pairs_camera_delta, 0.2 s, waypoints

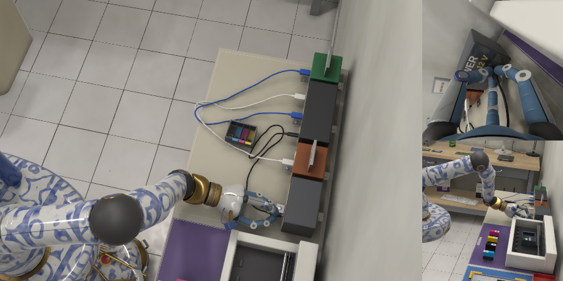R 157 184 1301, 94 30 17, -28 36 89, 5, tips 0 -7 144, 10 6 145, -10 6 146. Base. Camera 1303, -4 -43 -90

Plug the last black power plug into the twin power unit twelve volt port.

position x=+8 y=+4 z=+2 rotation rx=+0.0 ry=+0.1 rz=+0.1 grip=+32 thumb thumb_x=+0 thumb_y=+26 thumb_z=-20 index index_x=-36 index_y=-21 index_z=-35 middle middle_x=+37 middle_y=-21 middle_z=-36 | base forward=+0 left=+0 turn_left=+0.0
